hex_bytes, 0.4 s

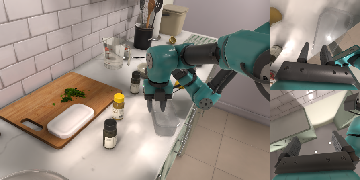R 186 352 789, -72 -66 20, -27 0 -96, 94. L 121 467 621, 7 100 1, 99 -7 9, 36. Camera 566, 5 54 84, 100 -10 0

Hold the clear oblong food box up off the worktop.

7CF7EF7B482678C7EF00082280F83F8017F88249EB
